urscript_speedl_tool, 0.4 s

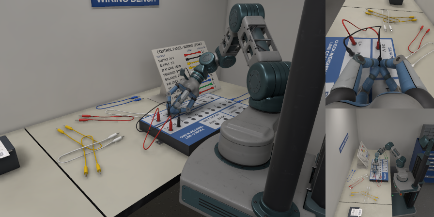R 40 428 948, -61 65 -45, -13 47 87, 9, tips 0 -16 155, 13 0 154, 0 12 153, -11 0 153. Base. Camera 1317, 0 41 91, 100 0 0

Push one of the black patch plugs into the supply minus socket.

speedl(in_tool([0.034, -0.030, -0.005, -0.64, -0.83, -0.02]), a=5)
rq_move(208)
set_thumb([0.000, -0.005, 0.004])
set_index([0.008, 0.000, 0.002])
set_middle([0.000, 0.006, 0.003])
set_ring([-0.004, 0.000, 0.001])
set_base([0.000, 0.000, 0.000])
